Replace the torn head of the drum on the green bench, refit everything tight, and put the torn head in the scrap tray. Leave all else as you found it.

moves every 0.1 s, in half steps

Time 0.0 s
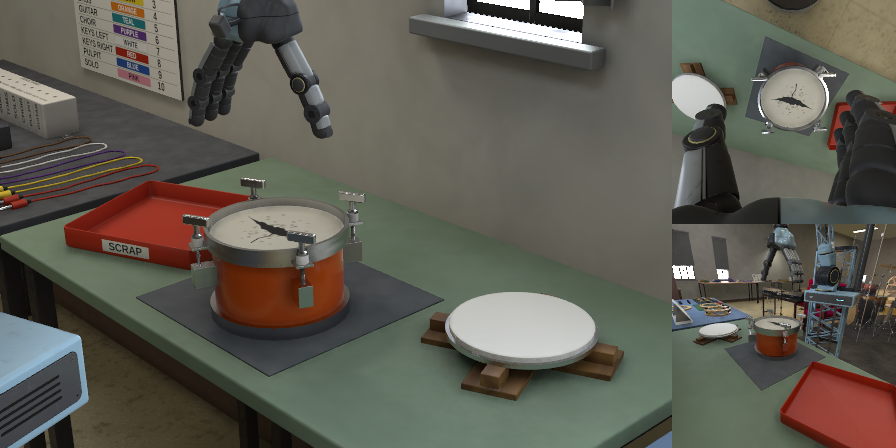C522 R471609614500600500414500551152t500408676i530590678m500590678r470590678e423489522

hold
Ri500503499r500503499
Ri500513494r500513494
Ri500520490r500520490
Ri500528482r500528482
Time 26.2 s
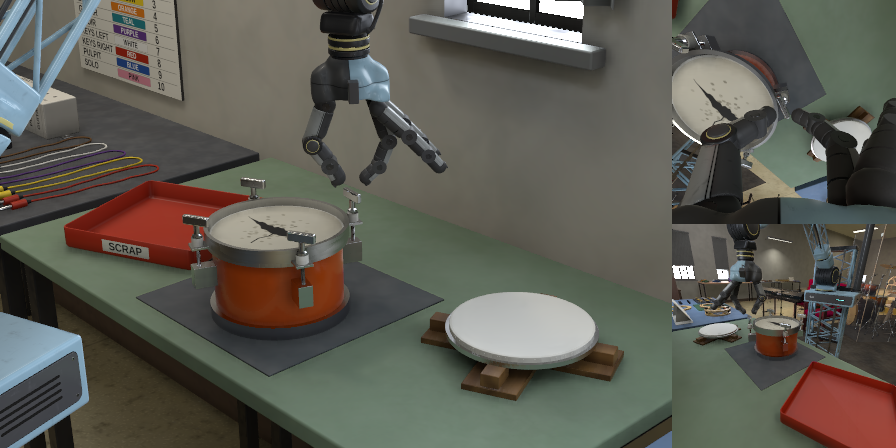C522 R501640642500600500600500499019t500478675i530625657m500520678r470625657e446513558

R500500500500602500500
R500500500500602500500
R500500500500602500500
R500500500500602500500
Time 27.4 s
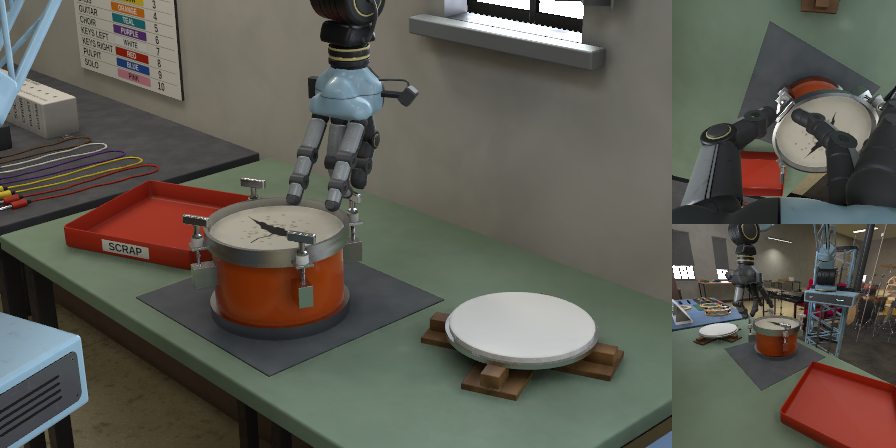C522 R501643642500600500456500410019t500478675i530625657m500520678r470625657e429517573

R502518498500412500500e537500481
R500508498500396500500e540496472
R500500500500394500500e535494471
R500500500500396500500
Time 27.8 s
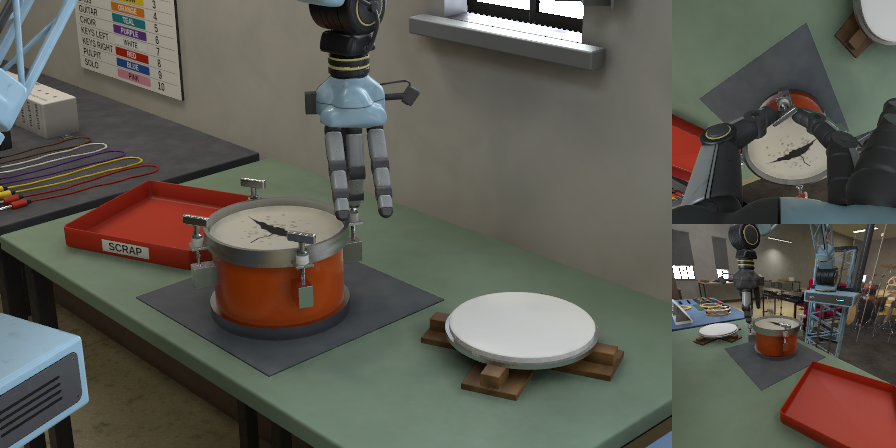C522 R501647642500600500513500401021t500477676i530625657m500521678r470625657e436516568

R500500500500396500500m500499500
R500500500500396500500
R500500500500396500500
R502500500500398500500t500500501e538500473
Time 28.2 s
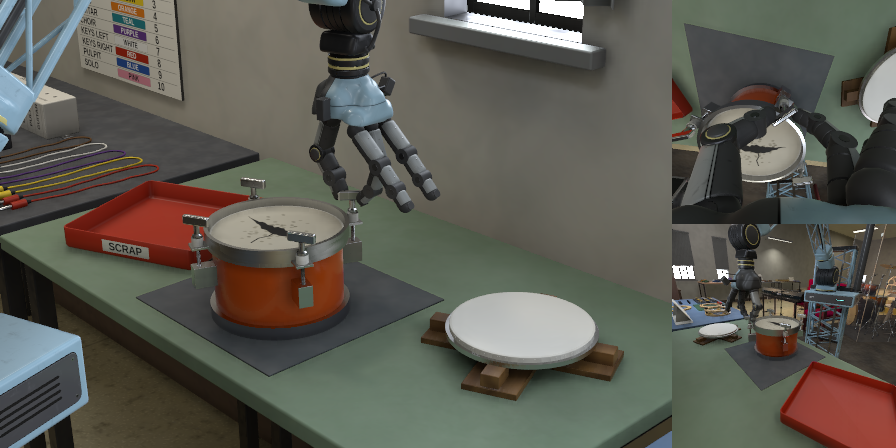C522 R501647642500600500575500434021t500477676i530625657m500521678r470625657e442516564

R500500500500398500500
R500500500500396500500
R500500500500396500500t500502500
R502500500500396500500m500498500
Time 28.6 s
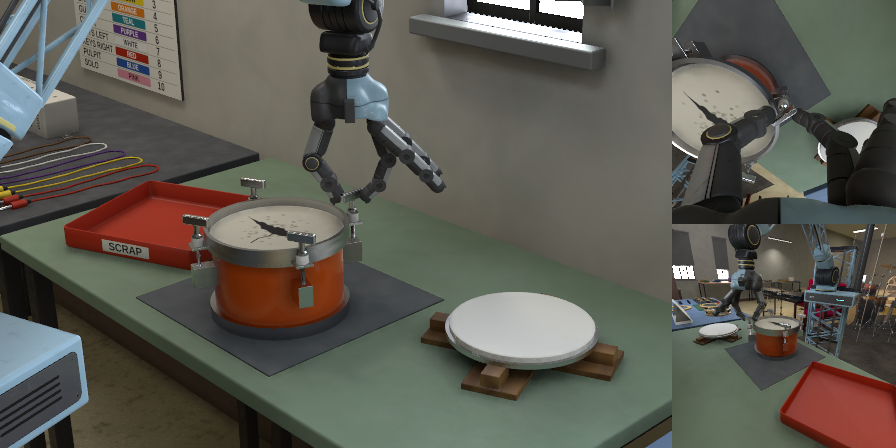C522 R501647642501600500600499509021t500476677i530625657m500521678r470625657e449516559

R502500500500398502500
R500500500500398502500e540508474
R500500500500396500500t500502499
R500500498500396500500
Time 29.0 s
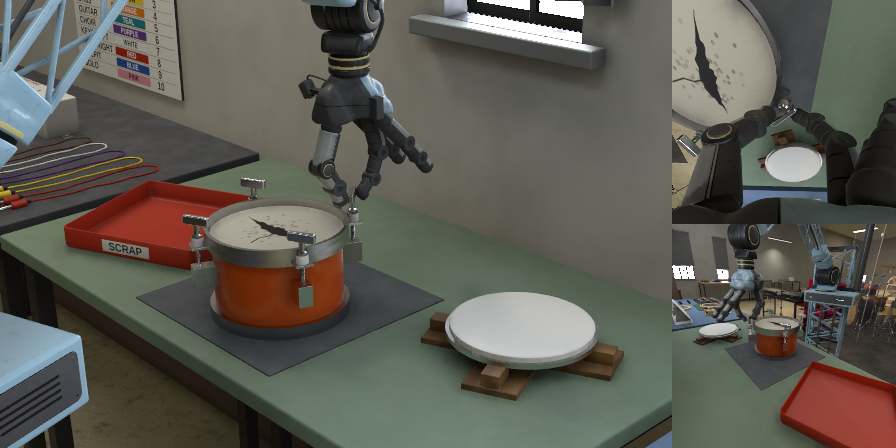C522 R501647642500600500575500566021t500476677i530625657m500520678r470625657e456517554

R500500500500426500500
R502500500500466500500t500502499
hold
R500500500t500502499m500500499
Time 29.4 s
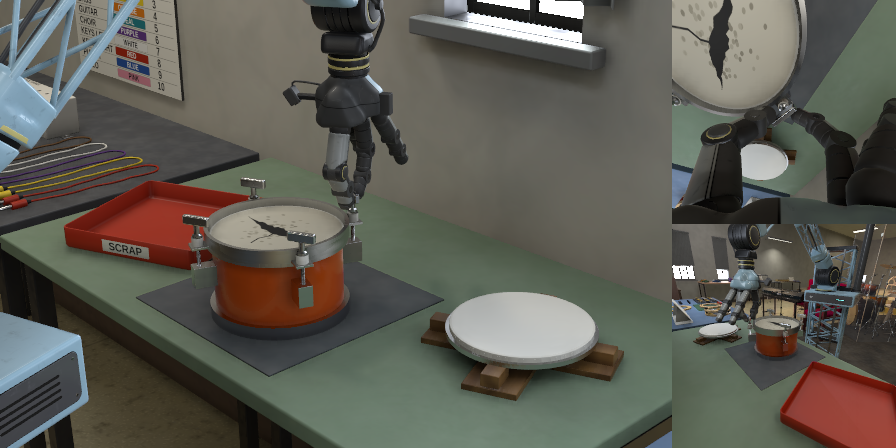C522 R501647642500600500541500591020t500477676i530625657m500520678r470625657e459518552

R500500500500502500500m500501500
R500500500500514500500
R502500500500524500500t500502499
R502500500500520500500
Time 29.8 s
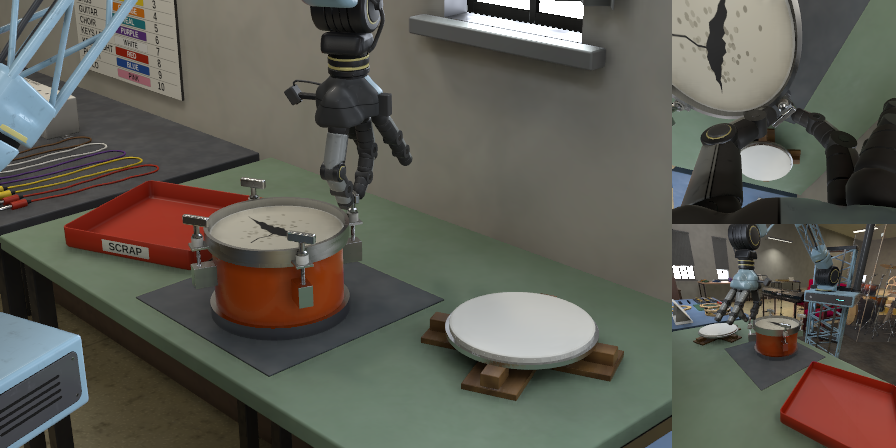C522 R501647642500600500546500589020t500477676i530625657m500520678r470625657e458518552

hold
R500498500500502500500
hold
hold
R500500500500460500500
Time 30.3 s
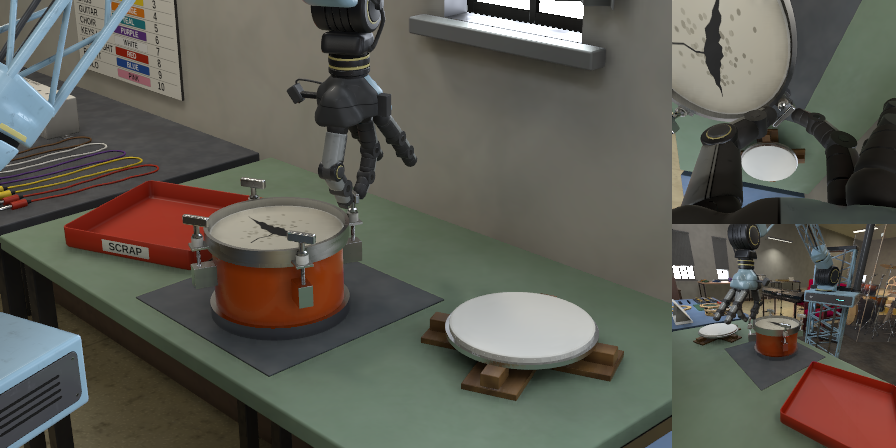C522 R501647642500600500552500585019t500478675i530625657m500521678r470625657e458518552

R500500500500424500500
R502490500500462500500t500501500
R502478500500536500500
R500468502500588500500t500501500
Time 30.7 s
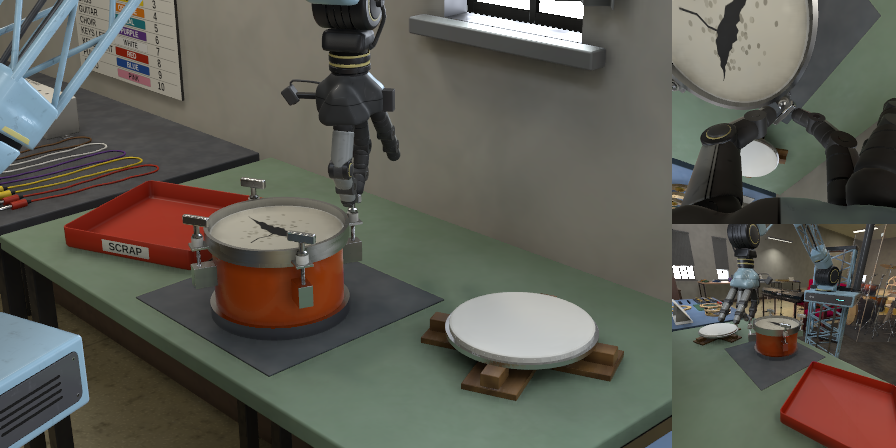C522 R501645642500600500536500593020t500477676i530625657m500521678r470625657e458517551

R498466500500602500500e464482513
R500474500500604500500t500499500
R500486498500602500500
R498496500500602500500
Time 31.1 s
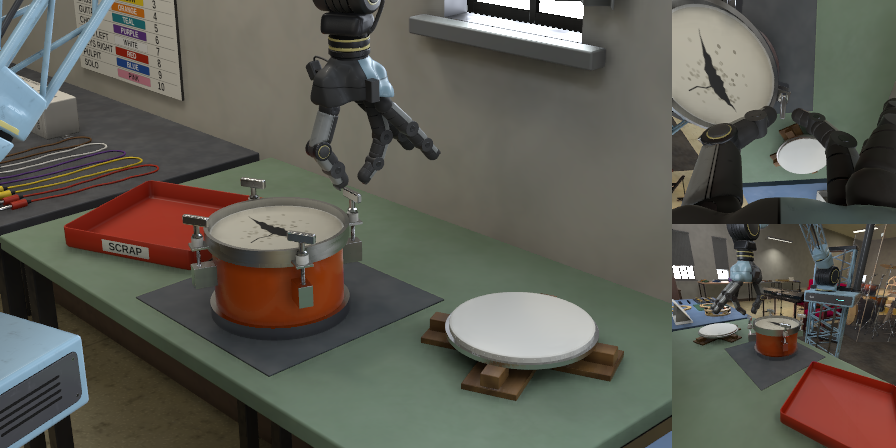C522 R501640642500600500584500555019t500478676i530625657m500521678r470625657e451514554

R500498500500602500500
R500498500500602500500
R500500500500602500500
R500502500500602500500
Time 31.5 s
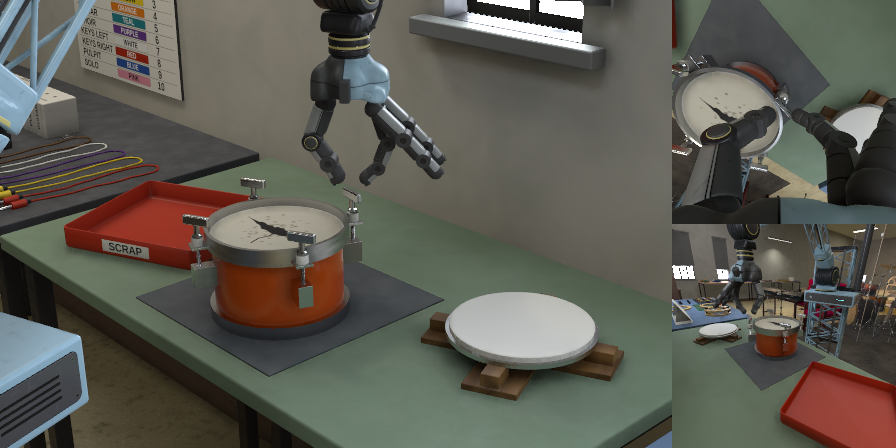C522 R501639642500600500599500486020t500477676i530625657m500521678r470625657e444513559

R500500500500602500500
R500498500500600500500e473500519
R500500500500600500500
R500502500500602500500
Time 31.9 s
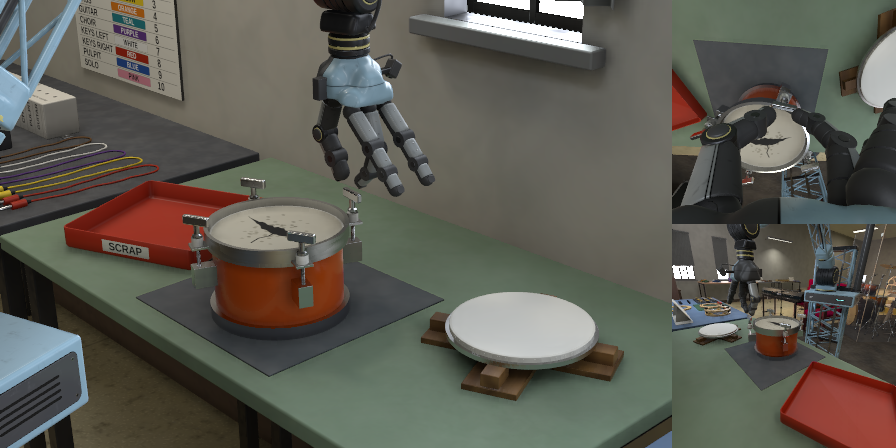C522 R501640642500600500560500420020t500477676i530625657m500521678r470625657e439513563

R498500500500602500500
R498500500500602500500
R500504500500602500500
R502518500498602500500
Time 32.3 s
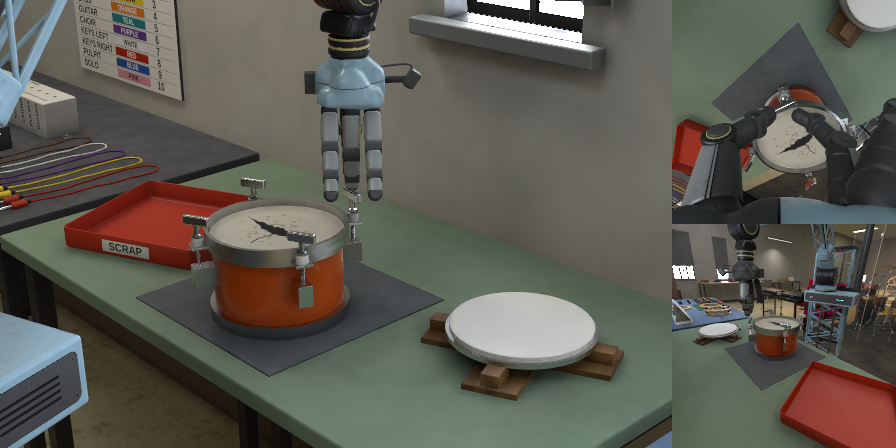C522 R501640642500600501501501400020t500477676i530625657m500521678r470625657e432514568

R500530500498588500500e483516530
R500534500500524500500
R502530498500450498500
R502516498500406498500
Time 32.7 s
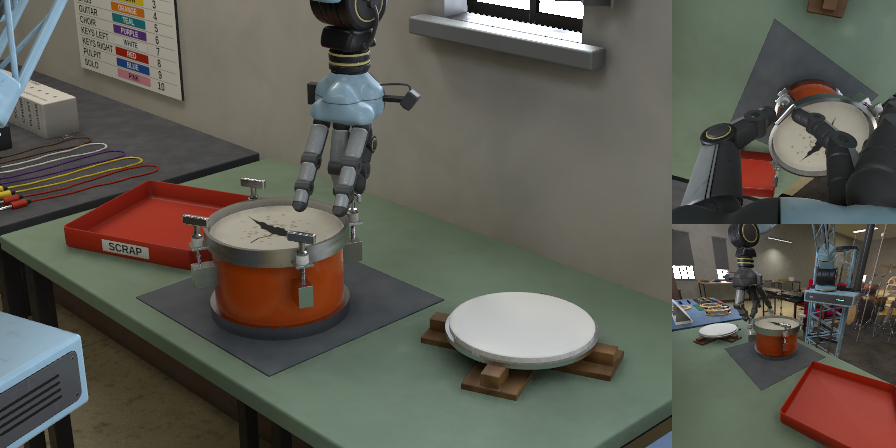C522 R501646642500600500471500404020t500477676i530625657m500521678r470625657e432517571

R498506500500396500500
R500498502500396500500
R500500500500398500500
R500500500500398500500m500498499e537498471
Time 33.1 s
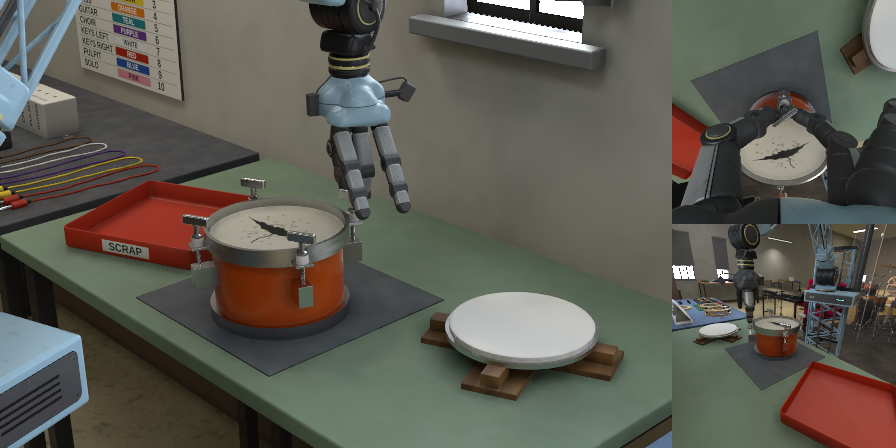C522 R501647642500600500534500406022t500477676i530625657m500522679r470625657e438516567

R500500500500398502500t500501500
R502500500500396502500
R500500500500396500500
R500500500500398500500m500498500
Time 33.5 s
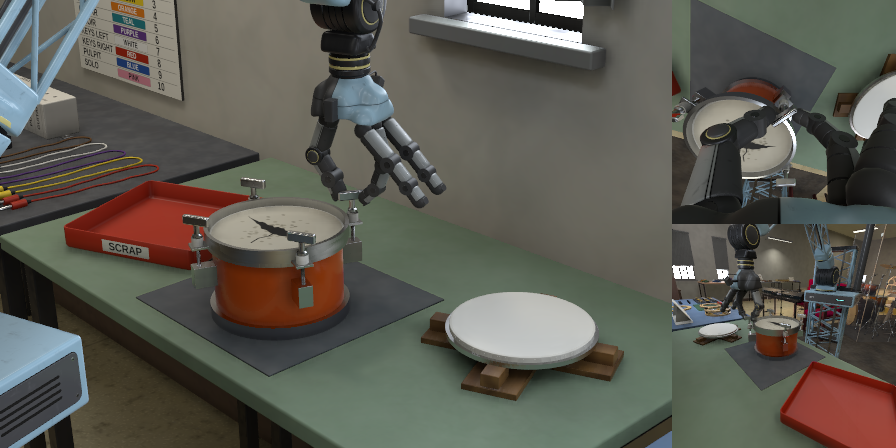C522 R501647642500600500587500451021t500477676i530625657m500521678r470625657e445516562

R500500500500398500500
R502500500500398500500
R500500500500398500500e540504472
R500500500500398502500t500502500
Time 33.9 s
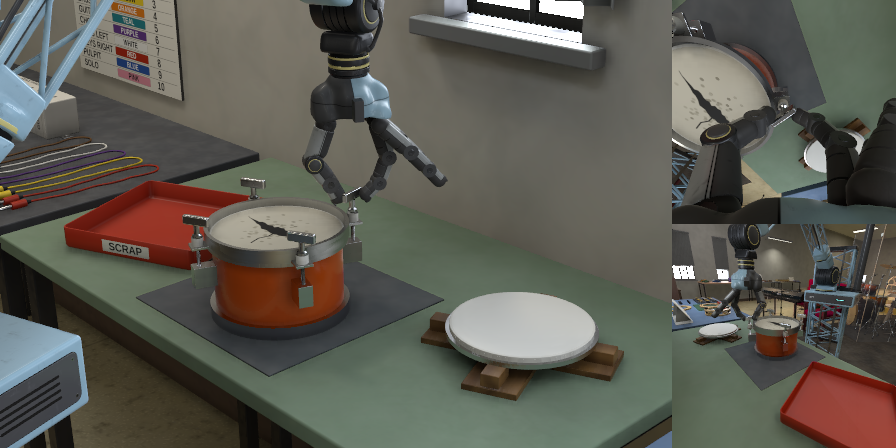C522 R501647642501600500598500520021t500476676i530625657m500520678r470625657e451517557

R502500498500398502500
R500498498500398500500
R500500500500398500500
R502500500500398500500
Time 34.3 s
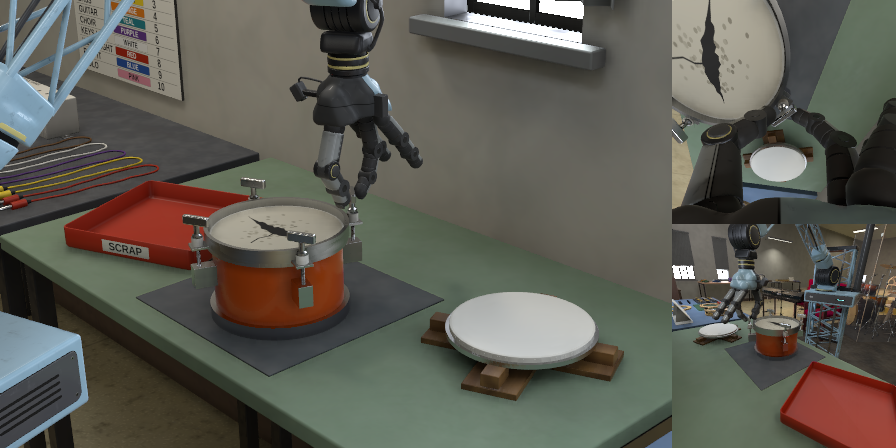C522 R501647642500600500554500584020t500477676i530625657m500520678r470625657e458518552

R502500500500398500500
R502500500500412500500t500502499e534514477
R502500500500474500500m500501500
R502502500500538500500
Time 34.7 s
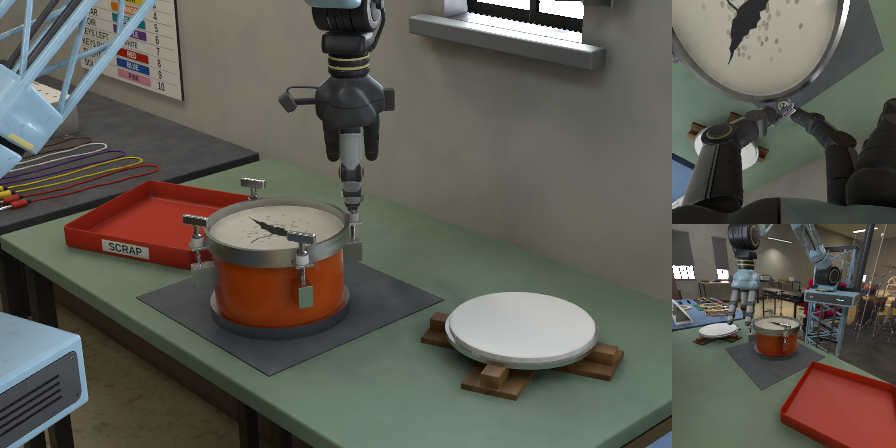C522 R501647642500600500504500600019t500478676i530625657m500520678r470625657e464520548

R498502500500576500500
R498502502500582500500
R502502500500582500500t500499500
R500502500500574500500
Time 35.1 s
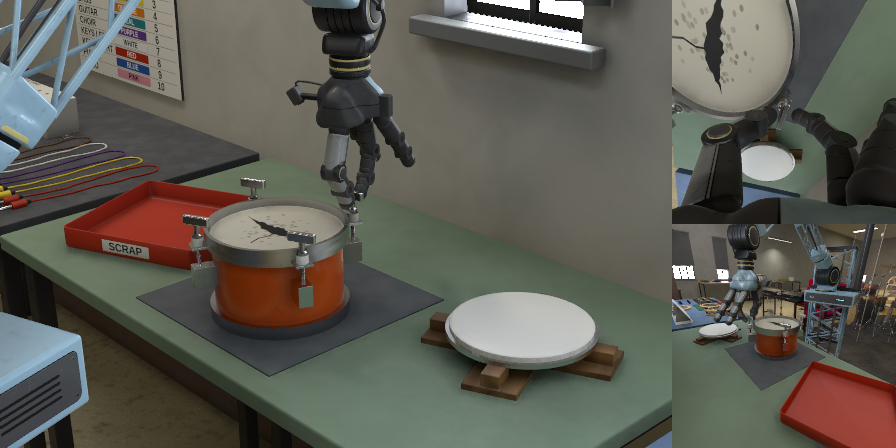C522 R501647642500600500548500587019t500478675i530625657m500521678r470625657e458518553

R498500500500546500500
hold
hold
hold
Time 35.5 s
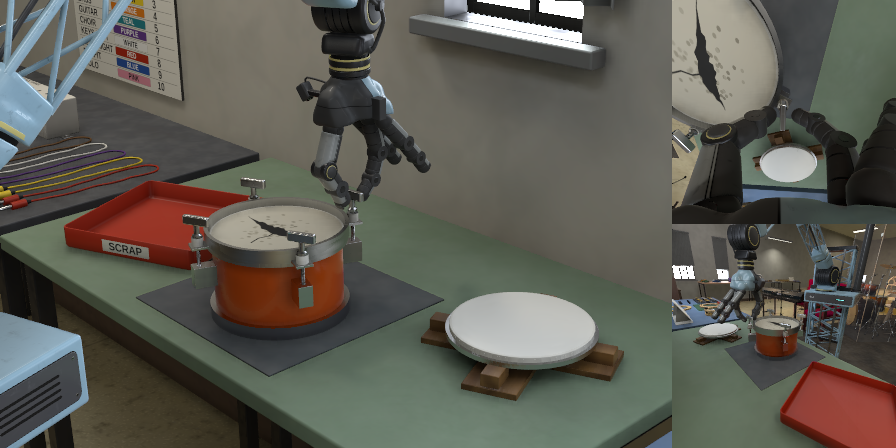C522 R501647642500600500570500571020t500477676i530625657m500521678r470625657e456518554

Rm500499500
Rt500503500m500496500
Rt500504500m500495500
Rt500504500m500495500
Rt500504500m500495500
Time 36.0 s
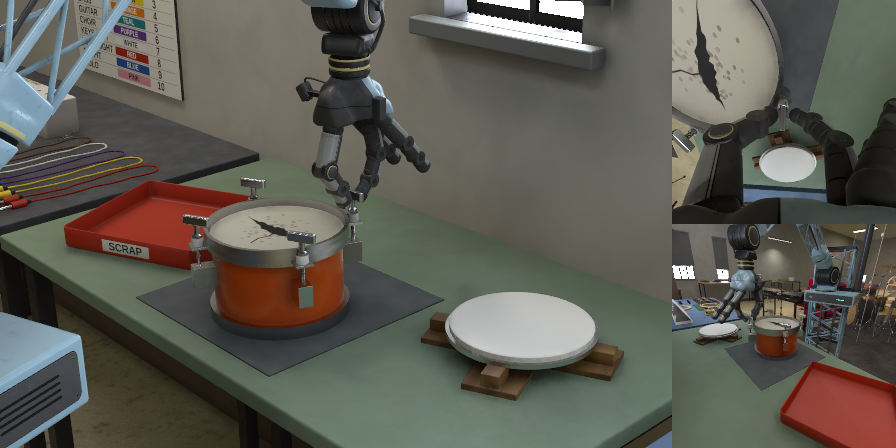C522 R501647642500600500570500571014t500480676i530625657m500517678r470625657e456518554

Rt500504500m500495500
Rt500504500m500495500
Rt500499500m500494500
Rt500501500m500498499
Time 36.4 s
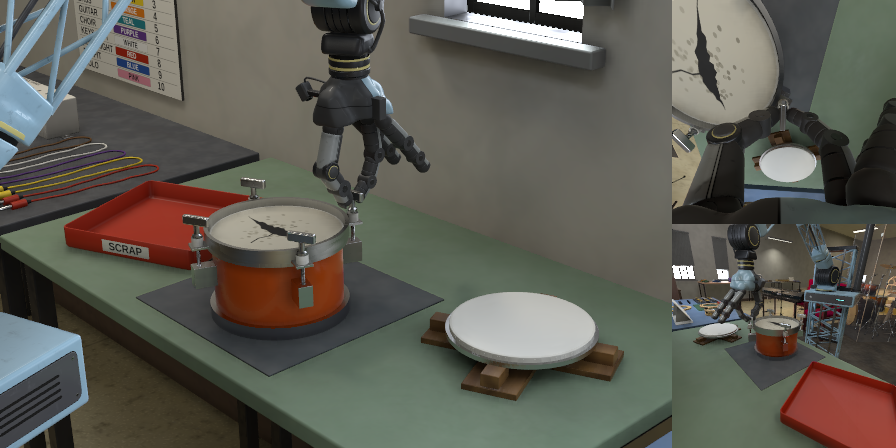C522 R501647642500600500570500571006t500483676i530625657m500512679r470625657e456518554

Rt500512495i500496503m500481491r500496503
Rt500524489i500493506m500466480r500493506
Rt500530484i500493506m500458471r500493506
Ri500492506r500492506
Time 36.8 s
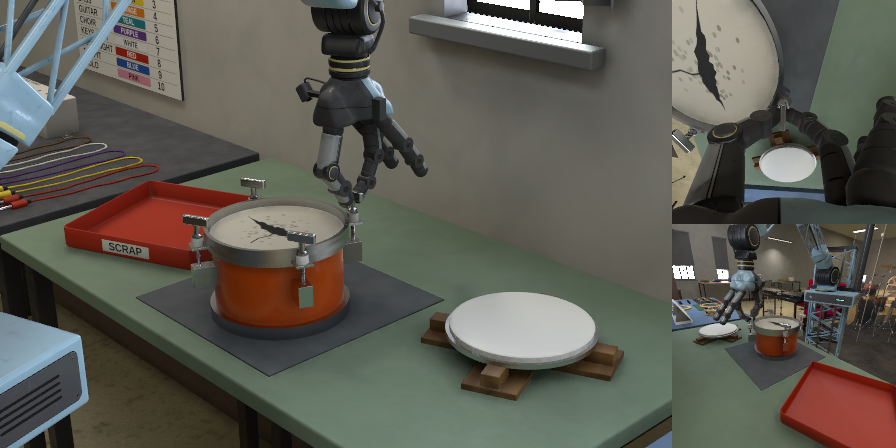C522 R501647642500600500570500571002t500485675i530619662m500510677r470619662e456518554

Ri500492506m500458472r500492506
Ri500492506r500492506
Ri500492505r500492505
Ri500492505r500492505
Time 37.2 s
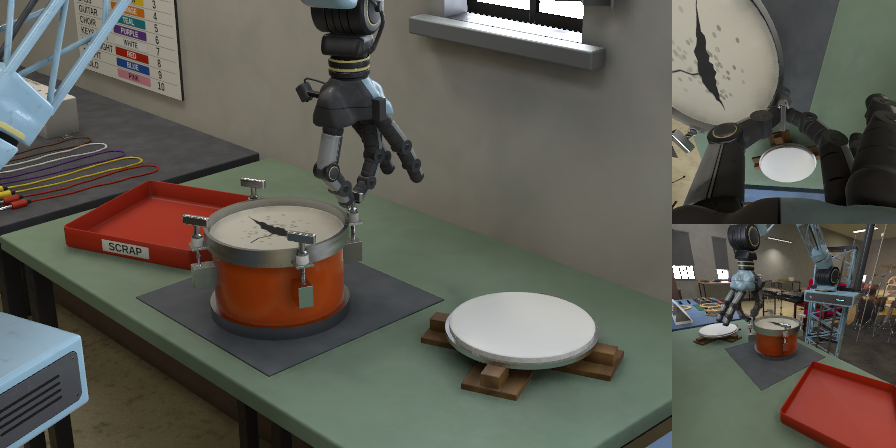C522 R501647642500600500570500571001t500485675i530609669m500510677r470609669e456518554

Ri500492505r500492505
Ri500492505r500492505
R500496500i500492504r500492504
hold
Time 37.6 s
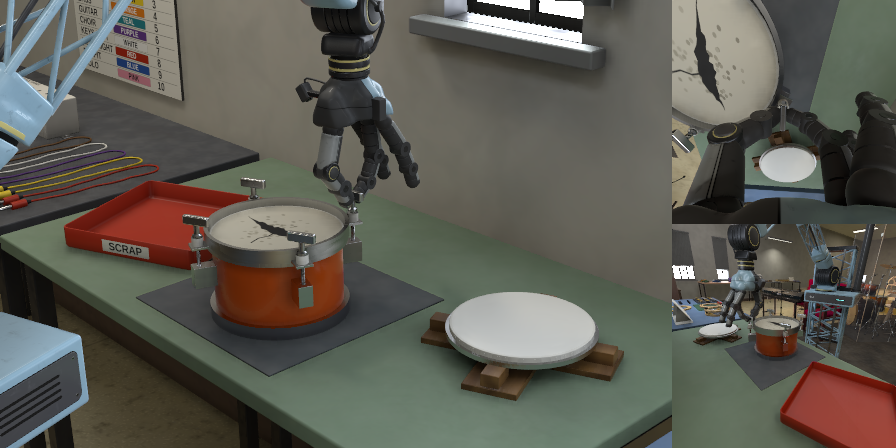C522 R501647642500600500570500571001t500485675i530599675m500510677r470599675e456518554

hold
Rt500521490m500469482
Rt500506498i500501500m500490496r500501500
Rt500499500m500500501
Ri500501500m500501500r500501500
Rt500500499
Rt500500499m500500499
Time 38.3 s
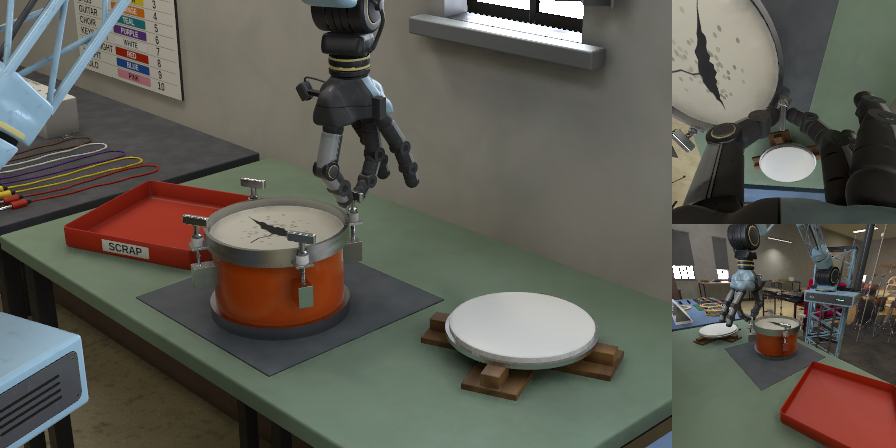C522 R501647642500600500570500571007t500482675i530599675m500512678r470599675e456518554

Rt500498499m500502499
Rt500493500i500510494m500509499r500510494
Rt500492500i500515491r500515491
Rt500495500i500516490m500506500r500516490
Rt500499501i500515489m500502501r500515489
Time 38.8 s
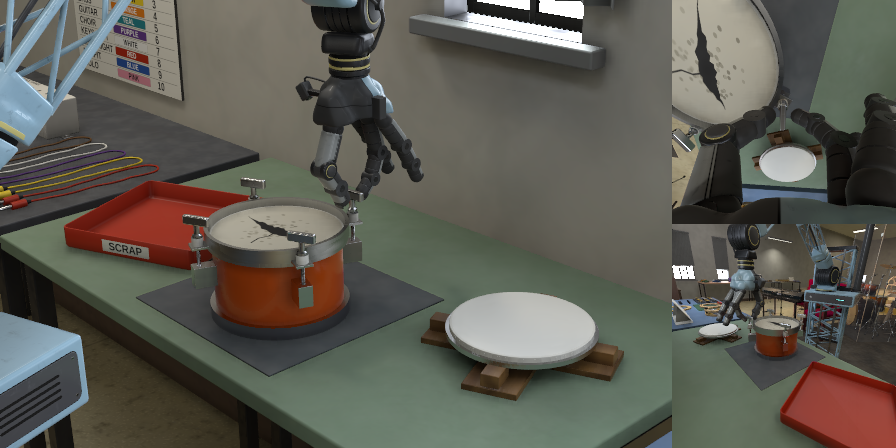C522 R501647642500600500570500571021t500476675i530612667m500520677r470612667e456518554

Ri500511491r500512491
Ri500509493r500509493
Rt500501500
Rr500502498
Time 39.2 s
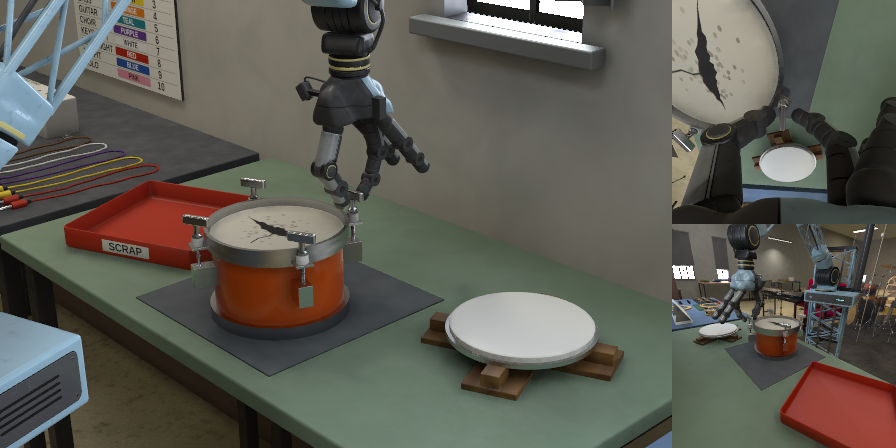C522 R501647642500600500570500571021t500476676i530624658m500521678r470624658e456518554

Ri500501499
R500498500500476500500r500502498
R500498500500438500500r500504497e527506479
R500498498500410500500
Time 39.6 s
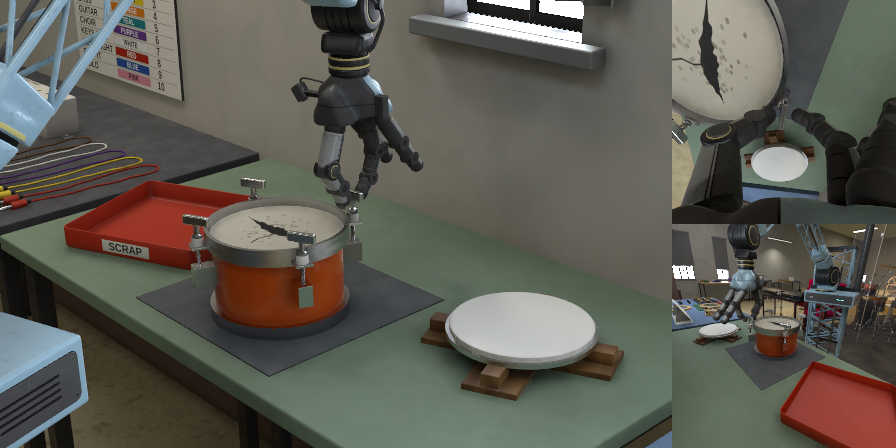C522 R501647642500600500556500583020t500477676i530624657m500521678r470623659e458518553

R502498498500400500500r500502498
R500498500500398500500
R500498502500398500500
R500500500498400500500
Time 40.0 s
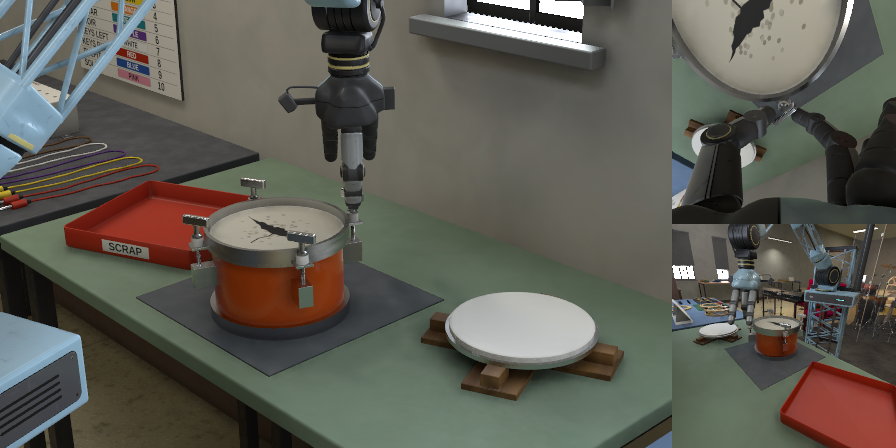C522 R501646642500600500498500600020t500477676i530625657m500521678r470625657e465520548

R502500500498400500500e540522476
R500500502500400502500
R502500500500398502500t500501500
R500502500500398500500
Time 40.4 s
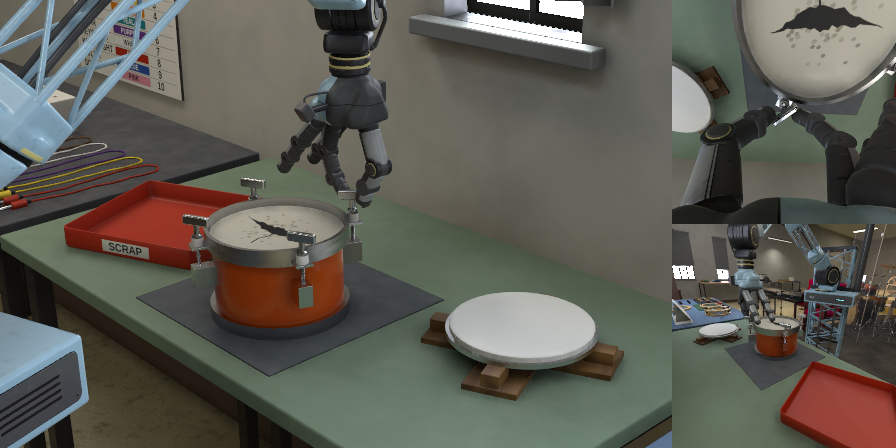C522 R501646642500600500427500569021t500476676i530625657m500521678r470625657e473525543

R500502500500400500500
R500502500500400500500t500502499
R502500500500400500500t500501500e537530479
R500500500500402500500
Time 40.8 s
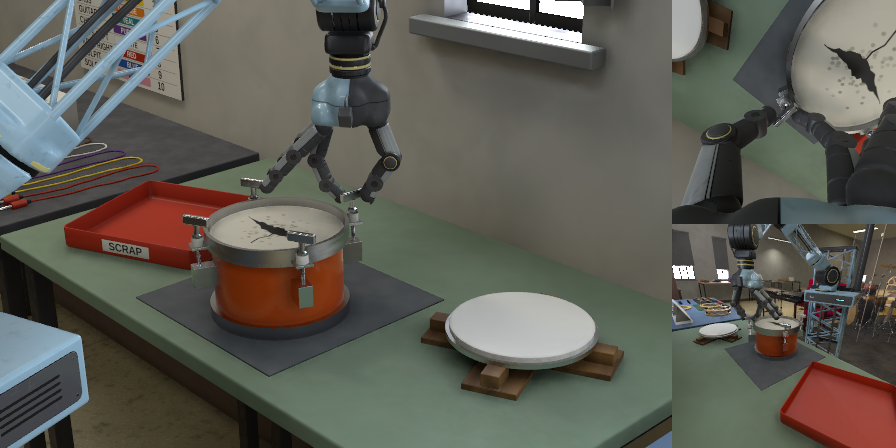C522 R501646642500600500401500514020t500477676i530625657m500521678r470625657e479529539

R500500500500404500500
R500500500500404500500
R500500500500408500500e532530484
R500500500500458500500
